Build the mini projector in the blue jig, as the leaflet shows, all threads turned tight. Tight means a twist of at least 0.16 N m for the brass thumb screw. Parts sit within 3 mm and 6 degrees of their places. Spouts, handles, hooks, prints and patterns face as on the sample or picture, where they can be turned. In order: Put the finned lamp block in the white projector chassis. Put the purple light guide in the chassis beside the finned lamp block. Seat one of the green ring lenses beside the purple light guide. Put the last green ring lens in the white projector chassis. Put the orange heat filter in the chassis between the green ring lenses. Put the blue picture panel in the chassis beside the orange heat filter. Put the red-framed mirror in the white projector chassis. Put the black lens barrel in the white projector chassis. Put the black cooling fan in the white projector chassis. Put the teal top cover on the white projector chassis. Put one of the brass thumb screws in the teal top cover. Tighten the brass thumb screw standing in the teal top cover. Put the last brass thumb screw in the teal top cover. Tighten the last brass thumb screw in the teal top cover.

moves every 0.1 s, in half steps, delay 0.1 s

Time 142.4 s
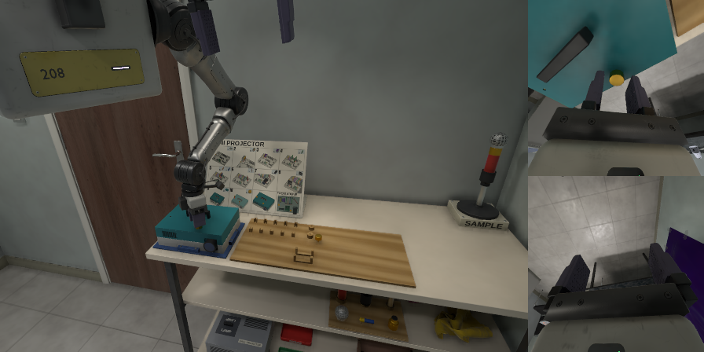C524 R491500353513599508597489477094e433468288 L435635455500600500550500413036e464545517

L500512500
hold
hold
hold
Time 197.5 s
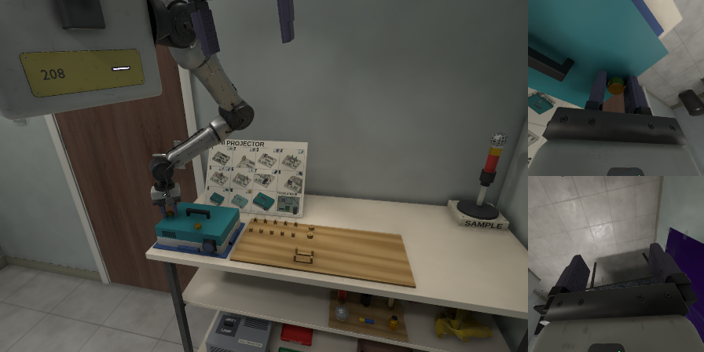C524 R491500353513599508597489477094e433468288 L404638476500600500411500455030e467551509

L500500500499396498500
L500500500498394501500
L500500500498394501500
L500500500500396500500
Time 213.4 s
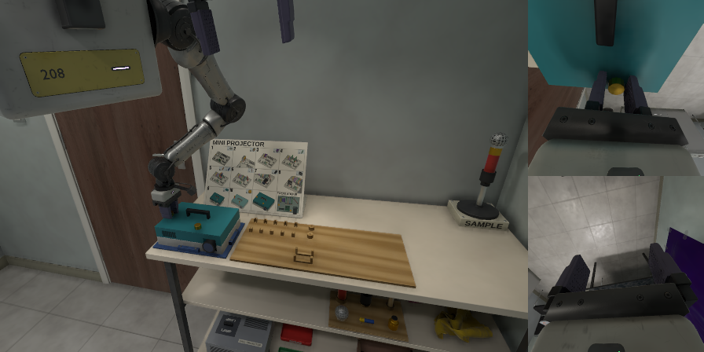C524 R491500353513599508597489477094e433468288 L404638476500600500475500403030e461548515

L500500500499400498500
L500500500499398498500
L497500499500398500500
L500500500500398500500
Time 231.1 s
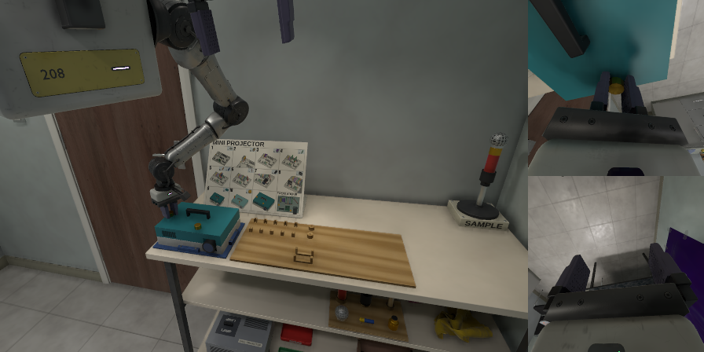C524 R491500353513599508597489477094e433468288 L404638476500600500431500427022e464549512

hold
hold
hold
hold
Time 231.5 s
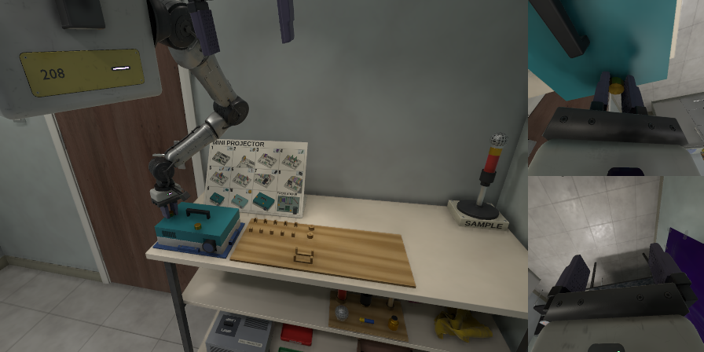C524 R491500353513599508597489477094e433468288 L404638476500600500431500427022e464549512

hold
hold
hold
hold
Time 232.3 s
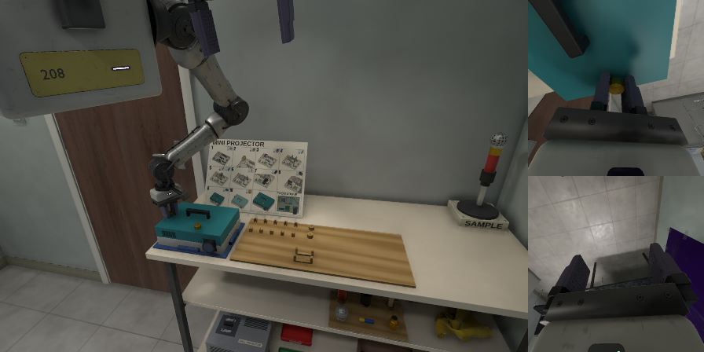C524 R491500353513599508597489477094e433468288 L404638476500600500431500427022e464549512

L500500500500574500500
L501500502500562500500
hold
hold
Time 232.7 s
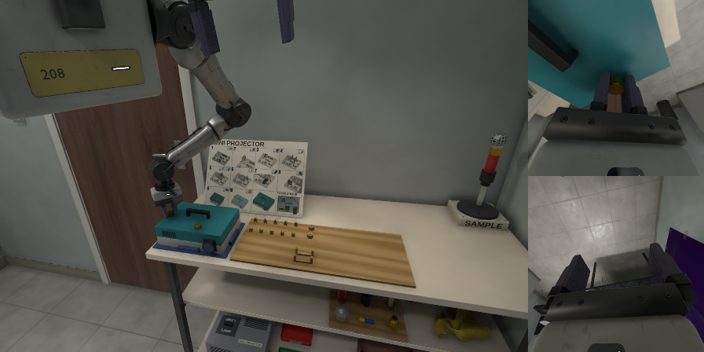C524 R491500353513599508597489477094e433468288 L404638476500600499411499455021e467551510

hold
L501500502502504499510
hold
hold
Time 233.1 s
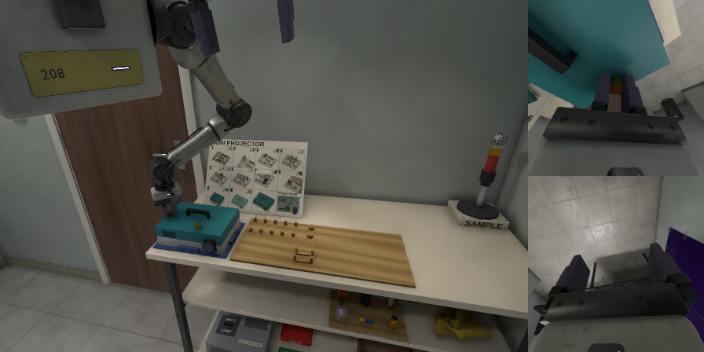C524 R491500353513599508597489477094e433468288 L404638476500600500410499456020e467551510

hold
hold
hold
L498498501
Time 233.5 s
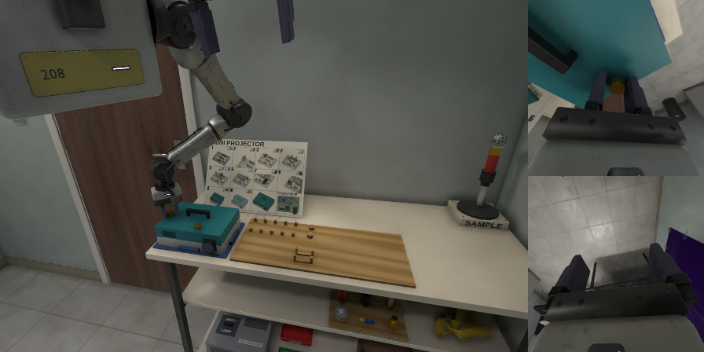C524 R491500353513599508597489477094e433468288 L405638476500600500410500457031e467551509

L498486501
L500472500
L500452500
L500436500
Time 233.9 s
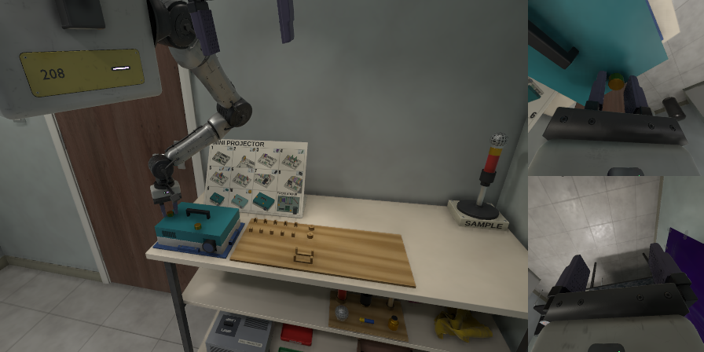C524 R491500353513599508597489477094e433468288 L404634476500600500410500457031e468549511

L500426500
L501424497
L499426498e513476516
L500434500
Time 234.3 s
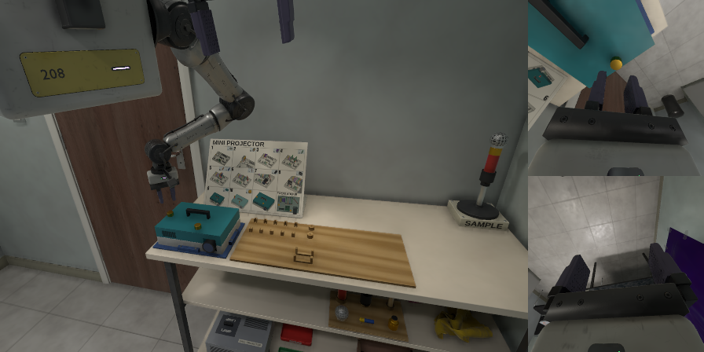C524 R491500353513599508597489477094e433468288 L404618476500600500410500457031e471543516

L500450500
L500466500
L500484500
L500496500
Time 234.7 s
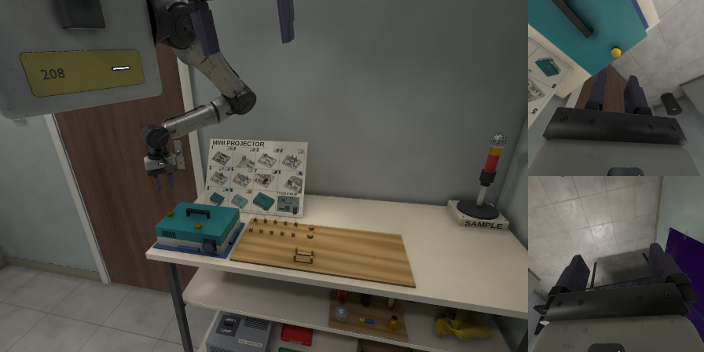C524 R491500353513599508597489477094e433468288 L404608476500600500410500457031e471540518

hold
hold
hold
hold
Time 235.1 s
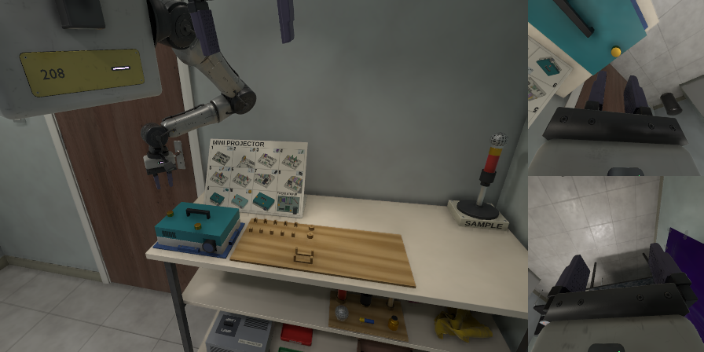C524 R491500353513599508597489477094e433468288 L404608476500600500410500457031e471540518

hold
hold
hold
hold
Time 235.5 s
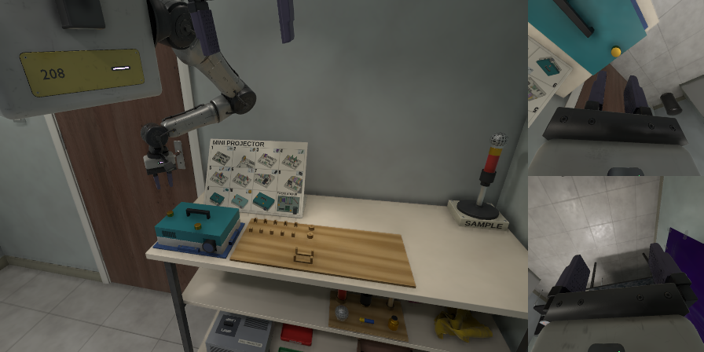C524 R491500353513599508597489477094e433468288 L404608476500600500410500457031e471540518

done
